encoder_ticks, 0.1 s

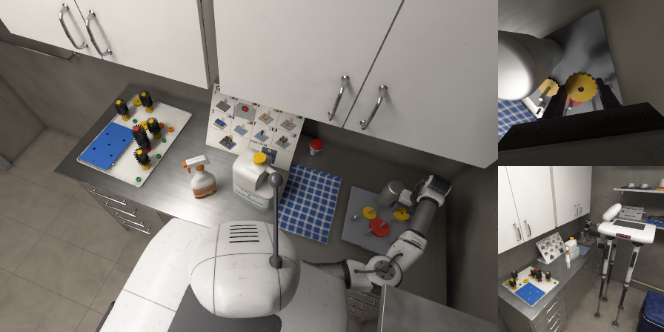R joints 78 101 -94 62 -78 91 -6, 684 -474 106, 1 0 -100, -18 -98 -1, 54. Torso joints 681. Base. Camera 65 -32 1124, 51 16 -85, 34 -94 3
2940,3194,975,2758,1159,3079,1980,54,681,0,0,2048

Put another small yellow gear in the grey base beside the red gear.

2944,3191,973,2764,1157,3075,1982,44,681,0,0,2048
